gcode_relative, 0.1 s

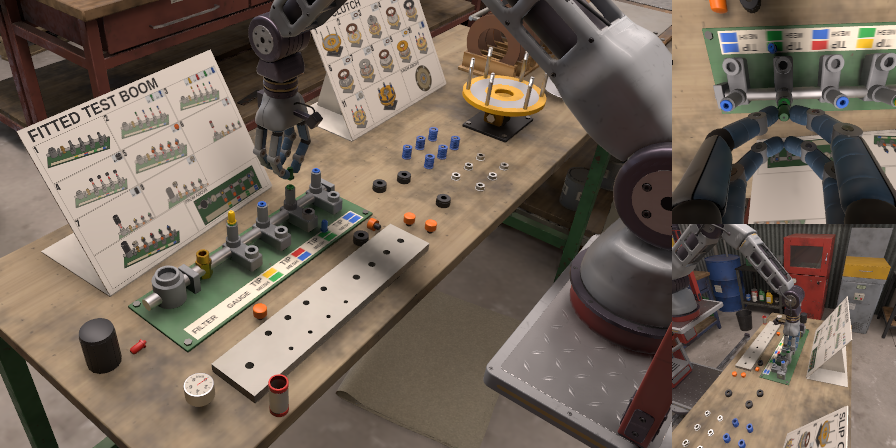R 868 -14 926, -1 0 -100, 1 100 0, 9, tips 18 -12 147, 18 13 147, -18 7 145, -18 -8 145. Base. Camera 162 734 1576, 48 -63 -61, -78 -63 3

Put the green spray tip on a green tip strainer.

G91 G1 X0.0 Y-0.1 Z-3.1 A0.0 B0.0 C0.0 S0.0
M100 (thumb) 0.0 1.0 -0.2
M100 (index) 0.0 -3.2 -1.3
M100 (middle) 0.0 -1.8 -0.2
M100 (ring) 0.0 1.7 -0.6
